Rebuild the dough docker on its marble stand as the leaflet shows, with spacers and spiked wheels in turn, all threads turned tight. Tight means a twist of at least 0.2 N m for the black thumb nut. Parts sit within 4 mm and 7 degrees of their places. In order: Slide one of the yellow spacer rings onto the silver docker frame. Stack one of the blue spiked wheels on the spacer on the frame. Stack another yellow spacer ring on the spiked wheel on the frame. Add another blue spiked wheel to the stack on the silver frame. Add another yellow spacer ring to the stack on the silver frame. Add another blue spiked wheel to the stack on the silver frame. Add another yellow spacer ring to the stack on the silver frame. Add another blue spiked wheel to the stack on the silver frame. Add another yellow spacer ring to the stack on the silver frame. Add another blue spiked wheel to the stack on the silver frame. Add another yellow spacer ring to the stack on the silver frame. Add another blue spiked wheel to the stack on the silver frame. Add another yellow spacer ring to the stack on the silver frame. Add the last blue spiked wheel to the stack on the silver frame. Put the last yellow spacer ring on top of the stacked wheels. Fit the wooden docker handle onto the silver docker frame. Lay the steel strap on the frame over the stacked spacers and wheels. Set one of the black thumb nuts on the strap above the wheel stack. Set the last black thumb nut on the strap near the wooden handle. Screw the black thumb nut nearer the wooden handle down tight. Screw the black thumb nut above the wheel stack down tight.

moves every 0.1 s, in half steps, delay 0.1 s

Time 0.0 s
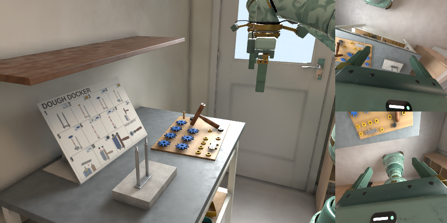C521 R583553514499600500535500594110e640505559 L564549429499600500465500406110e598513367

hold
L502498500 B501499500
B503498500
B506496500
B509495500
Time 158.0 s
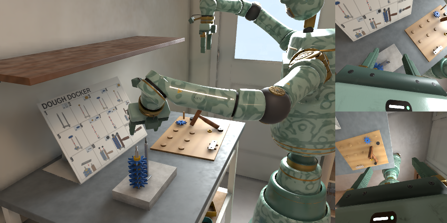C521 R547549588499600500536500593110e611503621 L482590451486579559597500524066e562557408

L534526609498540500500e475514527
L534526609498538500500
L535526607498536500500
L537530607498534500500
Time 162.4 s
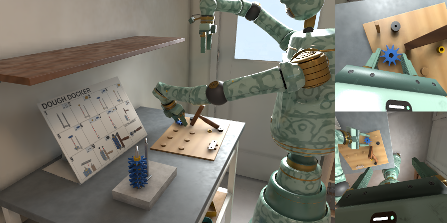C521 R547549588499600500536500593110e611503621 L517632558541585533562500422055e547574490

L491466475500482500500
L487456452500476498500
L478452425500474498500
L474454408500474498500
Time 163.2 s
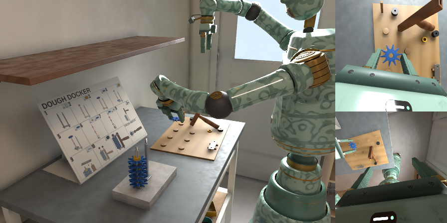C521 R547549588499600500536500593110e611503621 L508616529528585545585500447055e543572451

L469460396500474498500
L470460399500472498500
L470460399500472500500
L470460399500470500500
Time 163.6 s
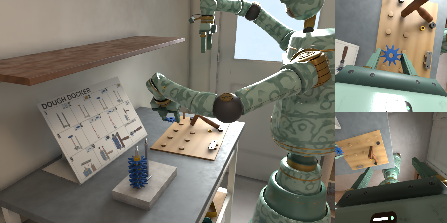C521 R547549588499600500536500593110e611503621 L501608507518585550594500465055e547567433

L468460398500468500500
L468460400500466500500
L468460400500464500500
L468460398500464500500
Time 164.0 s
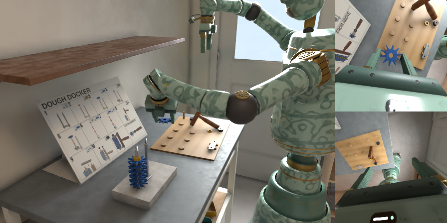C521 R547549588499600500536500593110e611503621 L494600486506585553599500489055e553562420

L468462398500464500500
L469464396498462500500
L467468394498462500500
L468470392500462500500
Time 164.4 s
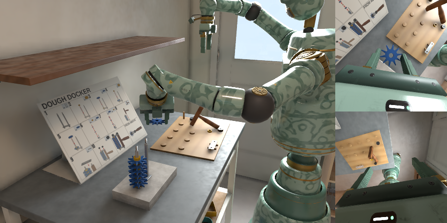C521 R547549588499600500536500593110e611503621 L488593467493585553599500513055e559556411

L468474392500464500500
L468478392500464502500
L468484390498464501500
L470490392498464500500
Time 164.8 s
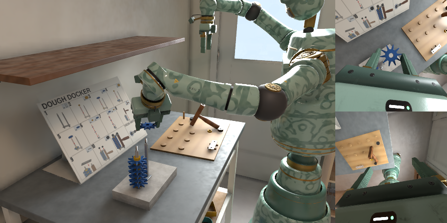C521 R547549588499600500536500593110e611503621 L480588445480585549592500538055e563553406

L475500406500468500500
L478512425500470502500
L486520454498478501500
L496520483498486501500
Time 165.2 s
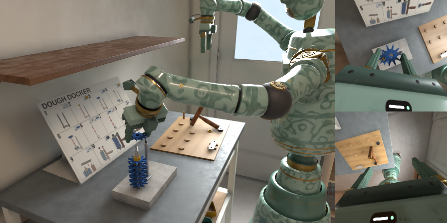C521 R547549588499600500536500593110e611503621 L475590426469585543581500559055e564553405

L501514496
L502504500500498500500
hold
hold
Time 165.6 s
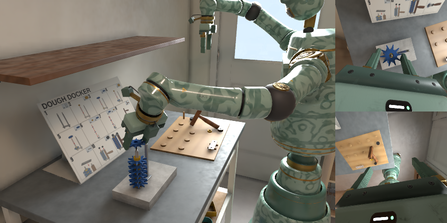C521 R547549588499600500536500593110e611503621 L475591425467585542579500562055e565553405

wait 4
L500500500
L500502500
L502506499
L502508499
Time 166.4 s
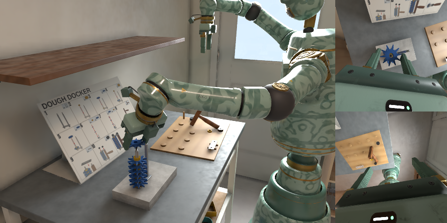C521 R547549588499600500536500593110e611503621 L475592425468585542579500561055e565553405

L502510499
L502510500
L502510500
L502510500
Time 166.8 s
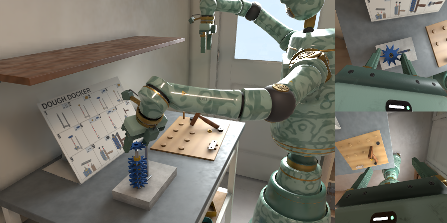C521 R547549588499600500536500593110e611503621 L475594425468585542579500561055e566554404

L502512500
L500512500
L500510500
L502510500
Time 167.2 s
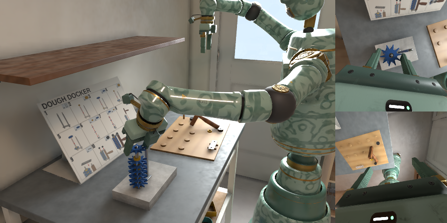C521 R547549588499600500536500593110e611503621 L475597425468585542579500561055e566555404

L502510500
L500512500
L500512500
L500510500
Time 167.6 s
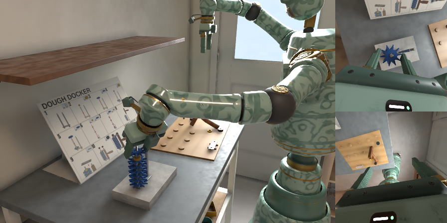C521 R547549588499600500536500593110e611503621 L475599425468585542579500561055e566555404

L502510499
L502508499500500500510
L502504500500500500508
hold
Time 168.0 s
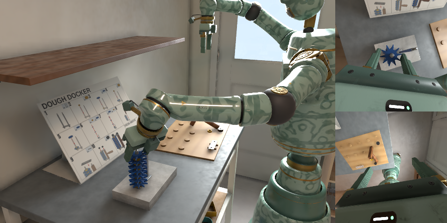C521 R547549588499600500536500593110e611503621 L475602425468585542579500561064e566556404

hold
hold
hold
L500488498
L502472500500504500500
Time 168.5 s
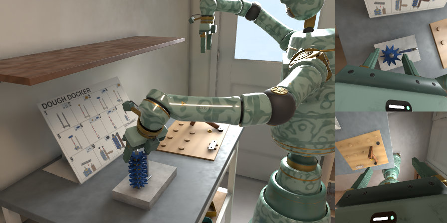C521 R547549588499600500536500593110e611503621 L475601425468585542579500561063e566556404

L505448505502508500500
L513432515501514502500
L534434541503522503500
L554448566505528503469
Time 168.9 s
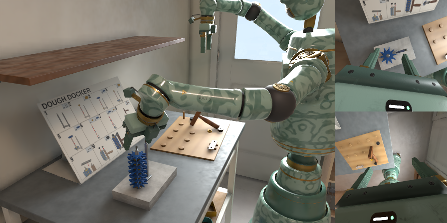C521 R547549588499600500536500593110e611503621 L480588431472584547586500551063e567553403

L569472582506532501500
L574494587506532501500
L573508591508532502500
L571516592510532500500
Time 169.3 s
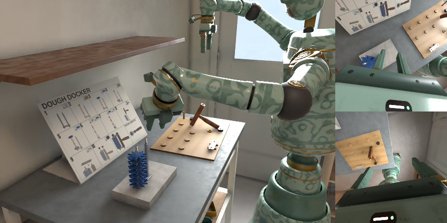C521 R547549588499600500536500593110e611503621 L494587449481581555595501531032e574550398

L568522594510532500500
L564528595508530500500
L560532596510530500500
L557536598510530500500
